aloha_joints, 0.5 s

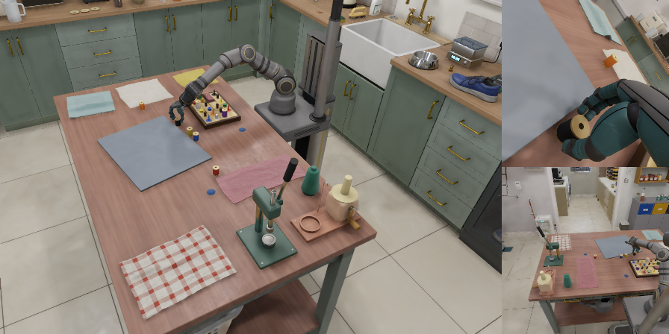R joints 24 47 41 73 -71 69 95, 613 -76 37, 0 0 -100, 46 -89 0, 36, tips 13 15 105, 19 63 105, 5 64 106. Torso joints 523. Base. Camera 1108 1440 1084, -39 -65 -65, -87 49 4
[0.423, 0.828, 0.723, 1.280, -1.231, 1.200, 1.654, 0.45, 0.013, 0.015, 0.105, 0.019, 0.063, 0.105, 0.005, 0.064, 0.106, 0.523, 0.000, 0.000, 0.000]

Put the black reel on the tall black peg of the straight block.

[0.421, 0.831, 0.719, 1.283, -1.234, 1.195, 1.661, 0.31, 0.013, 0.021, 0.105, 0.020, 0.059, 0.106, 0.005, 0.058, 0.106, 0.523, 0.000, 0.000, 0.000]
